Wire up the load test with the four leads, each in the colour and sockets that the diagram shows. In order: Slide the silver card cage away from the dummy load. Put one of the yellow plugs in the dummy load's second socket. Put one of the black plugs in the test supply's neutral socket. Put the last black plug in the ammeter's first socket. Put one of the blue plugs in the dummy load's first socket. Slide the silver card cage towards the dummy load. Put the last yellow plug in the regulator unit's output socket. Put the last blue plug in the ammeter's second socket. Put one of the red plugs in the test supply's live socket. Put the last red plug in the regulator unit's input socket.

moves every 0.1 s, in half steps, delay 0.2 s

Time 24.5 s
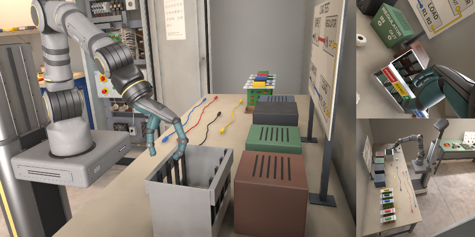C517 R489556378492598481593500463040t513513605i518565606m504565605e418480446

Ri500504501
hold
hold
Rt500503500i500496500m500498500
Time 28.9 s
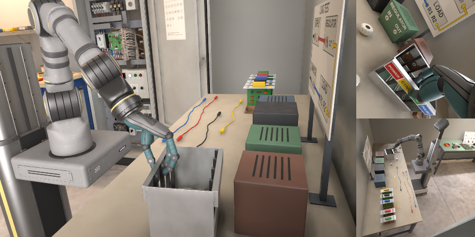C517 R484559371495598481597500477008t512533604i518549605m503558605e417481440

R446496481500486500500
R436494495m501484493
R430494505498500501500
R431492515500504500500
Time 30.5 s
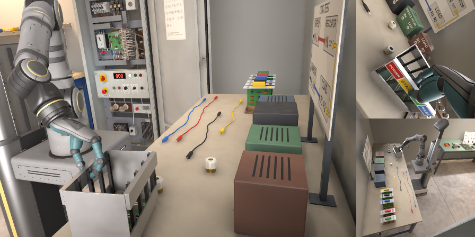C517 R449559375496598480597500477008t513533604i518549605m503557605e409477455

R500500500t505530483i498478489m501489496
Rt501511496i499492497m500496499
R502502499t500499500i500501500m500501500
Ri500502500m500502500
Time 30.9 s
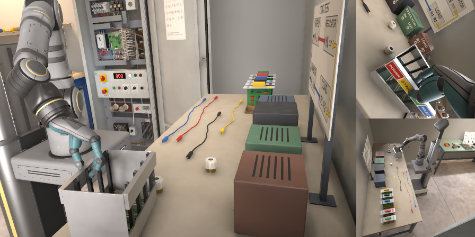C517 R448559375495598480597500477008t513533604i518549605m503557605e409477455

Rt500500499i500502500m500503500
Rt500500499i500503500m500503500
Rt500495499i500506500m500506500
Rt500486499i500511500m500510500
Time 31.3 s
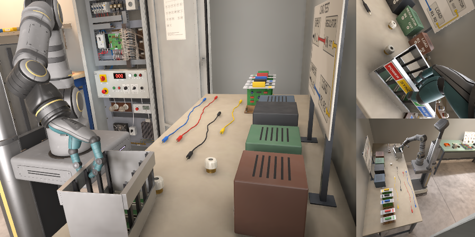C517 R448559375495598480597500477014t513529604i518551605m503560605e409477455

Rt500484500i500510500
Rt500490500m500504500
Rt500497500m500499500
Rm500497500
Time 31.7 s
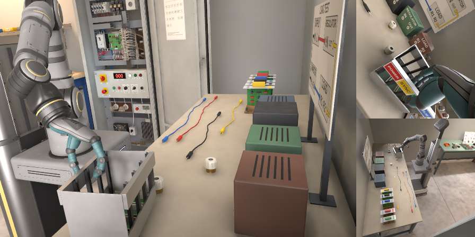C517 R449559375495598480597500477038t513515604i518562605m503569605e409477455

R502496499m500496500
R501482504t500501501m500496500
R505464509
R514448517
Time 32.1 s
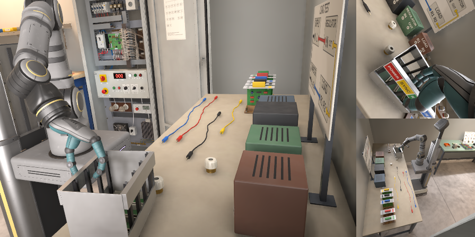C517 R449559375495598480597500477038t512514604i518563605m503566605e409477456

R527440525
R548446539e507500550
R562458550
R561472546
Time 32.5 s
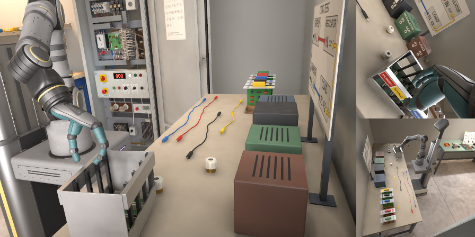C517 R452550378495598480597500477036t512515605i518563605m503564605e409477463

R549480535
R527490519
R513496507
hold
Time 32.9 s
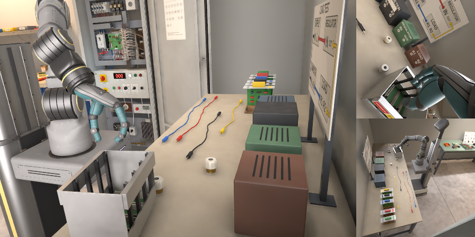C517 R461545386495598480597500477036t512515605i518563605m503564605e410477469

hold
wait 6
Rt500499500i499502500m500499500
Rt500494500i498508501m500492497
Rt500485501i497517501m501479483
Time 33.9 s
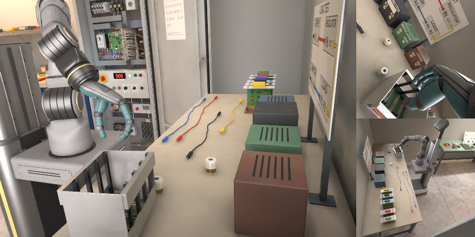C517 R462544387495598480597500477036t512515605i518564605m503564605e410477469

Rt500478499i496521499m502475466
Rt501481498i497516497m501483467
Rt500488498m501496480
Ri499503499m500499492
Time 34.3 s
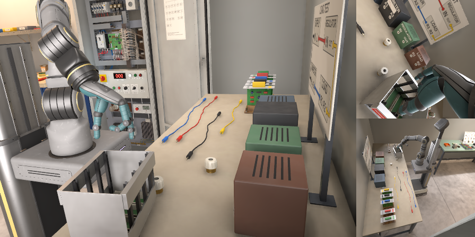C517 R462544387495598480597500477055t513495605i514586605m505537573e410477469

Rm500499495
Rt500499500m500499496
hold
hold
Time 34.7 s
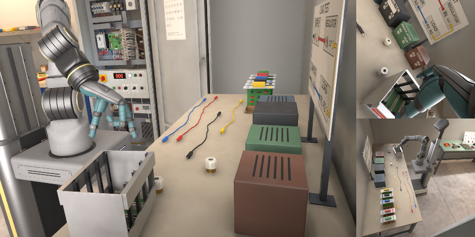C517 R462544387495598480597500477061t512489603i513589604m505536564e410477469

R523504505t500509501i500495502
R547508515t500512497i500489498
R577512526t500512494i500489495
R599516536i500489488
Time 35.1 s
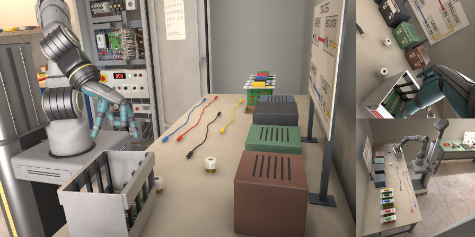C517 R465545388495598480597500477052t512495603i513583605m505536563e410477468

R616518541500500500500t501503494i500490488
R621520544t496497492i500490493
R621520550500500500500i501490497
R619522557498502501500t499499488i501495499
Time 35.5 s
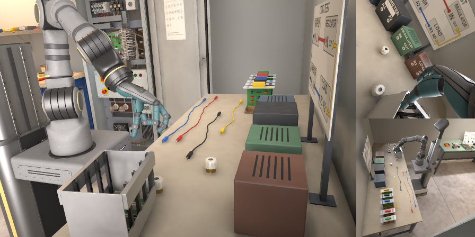C517 R484548395495598480597501476030t514509604i513567592m505536563e412477463

R613522567t500507493i501495500
R608522575496504499500t501510495
R600524584496506499500t501509498i499500500
R592526593494508500500t500505498i501493498m500500499
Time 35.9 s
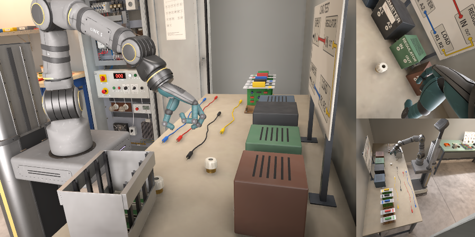C517 R505552406493598479597501476023t513513592i514560592m505536563e416478452

R585528597492508500500t499497500i500499500
R580526601490508501500t500501500i500501500
R579526603490508501500t500503499i500497499
R577526604492508500500t501513496i502488495m500500498e582534495
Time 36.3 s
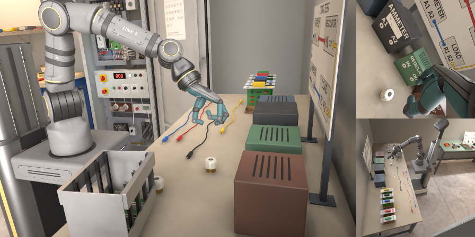C517 R520557424491596475596501471019t513516591i514558591m505536562e426481447

R572528607492508500500t500501500i500500501m500500501e585540503
R563530612492508500500t500498501i499506502m500500501e585546515
R550530618490508501500
R535528623490510503500
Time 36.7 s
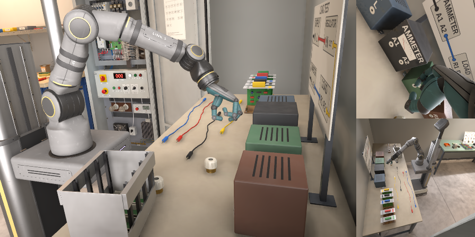C517 R533562443489595471594501466013t514521590i515556591m505536562e441488447

R517526627490510503500
R502526627492508502500
R491524624492508502500
R484524616492508502500
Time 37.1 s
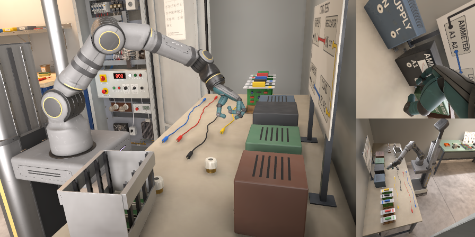C517 R538567466485593466592500461016t514519590i514560591m505536562e453496457

R481518594493506504500
R484514570495504504500
R491506538
hold
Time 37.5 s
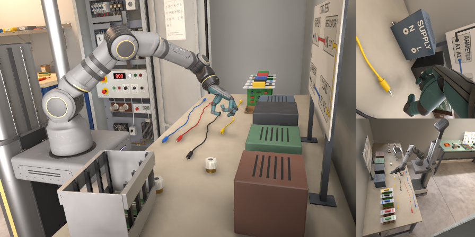C517 R535571484481591462590500457016t514519590i514560591m505536562e458502467

hold
hold
hold
hold
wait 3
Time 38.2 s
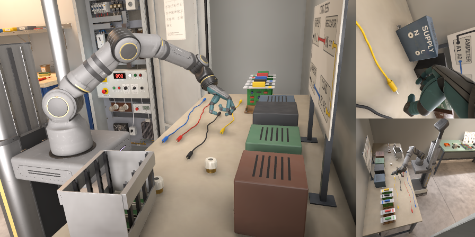C517 R534571486481591462590501457016t514519590i514560591m505536562e458503468

R502516499499498498500
R503536501501494497500e511512496
R506562505502492499500e518522496
R506574506502490499500e521528502
R504572505500492500500e519530507
R501556504
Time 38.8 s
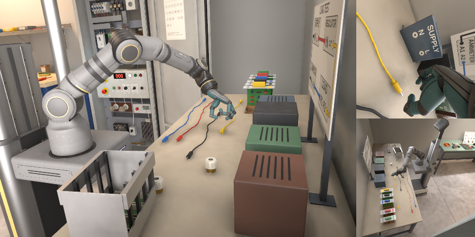C517 R535579486483591462591500460016t514519590i514560591m505536562e461506468

R499532498
hold
R499502498
hold
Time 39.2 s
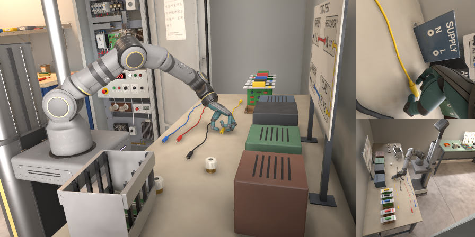C517 R536588487484591461593500462016t514519590i514559591m505536562e463509469

hold
Rt500502500i500498500
Rt501505500i501495500
hold
Ri501495500
Ri500496500
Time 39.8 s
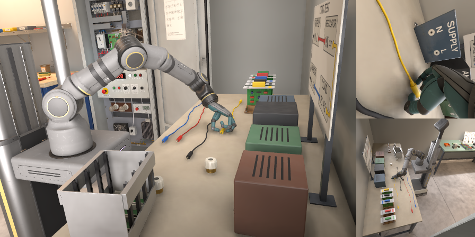C517 R536588487484591461593500462011t514523590i515556591m505536562e463509469

Rt500501500i500496500
Rt500502500i500496500
Rt500503500i500496500
Rt500503500i500496501
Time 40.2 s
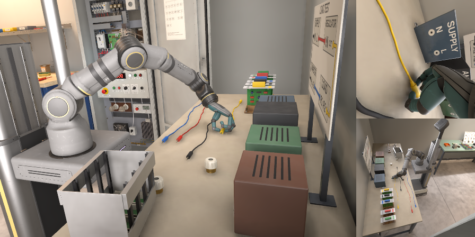C517 R536588487484591461593500462006t514525590i515552591m505536562e463509469

Rt500503500i500496501
Rt501503498i501497498
Rt502512493i503489492m500500498
Rt503520487i505482486m500500497
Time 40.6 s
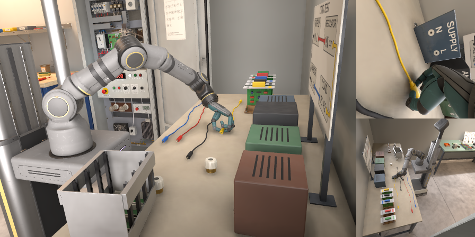C517 R536588487484591461593500462003t514527590i515549592m505536562e463509469

Rt502517490i504484489
Rt501513494i503487493m500500497
Rt501509497i502490495
Rm500500497
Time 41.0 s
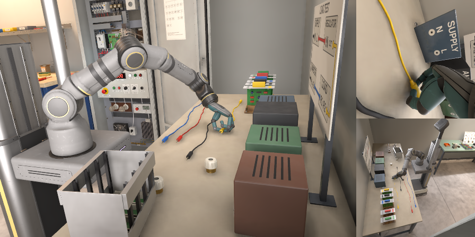C517 R536588487484591461593500462001t515529589i515548591m505536559e463509469

hold
hold
R501480496500496500500m500500498
R500460487501492502500
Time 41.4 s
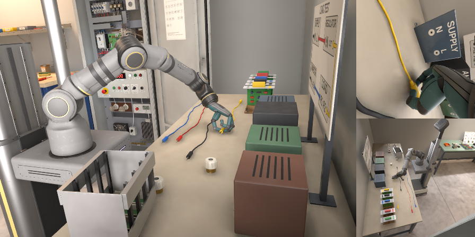C517 R536588487484591461593500462001t515529589i516548591m505536556e463509469

R502440460503482503500
R503436430504472505500m500501498
R507442401504464507500
R506454387505460509500
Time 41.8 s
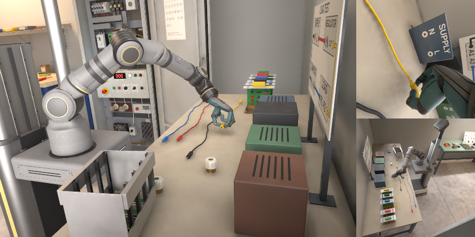C517 R536580481486591461596502471002t515529590i516548591m505537554e458502463

R508462378505460509500t501512494i502487492
R505466377505460509500t501514492i503485490e453470423
R503466377502460508500t502517491i503483489
R499470379502458508500t503519489i504482486
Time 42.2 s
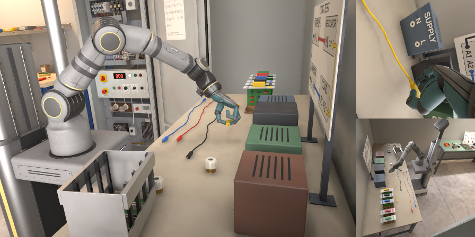C517 R538572461491591461600508496002t515529589i516548591m505537553e449494450

R489474380503458510500t503521487i504480484
R481478380501458510500t503522486i505479483
R470482384501458510500t503520488i505481485e451508417
R460488385499458509500t503518490i504482487e445518412
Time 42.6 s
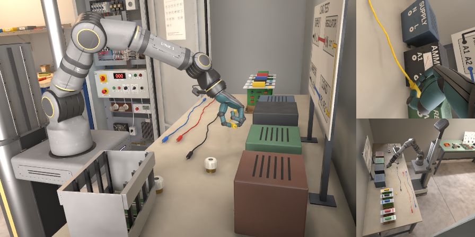C517 R536567440496592461597513522001t514529589i516548591m505537553e441492437

R449494386499458509500t502513493i503485490m500501499
R443498386497458509500t502509496i502489493
R437498388497458509500
R435500388497458509500
